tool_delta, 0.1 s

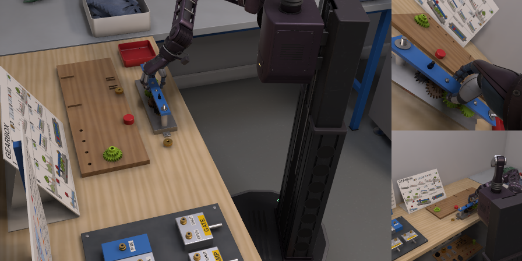R -114 1045 1457, 0 100 -1, -95 0 -30, 32, tips 13 16 105, 20 60 106, 5 60 106, -8 33 56, -18 33 50. Base. Camera 1131, 2 65 76, 100 -3 0

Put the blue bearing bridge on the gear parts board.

R500500500500500500483t500507499i500496500m500497499r500500500l500500500 B500500500
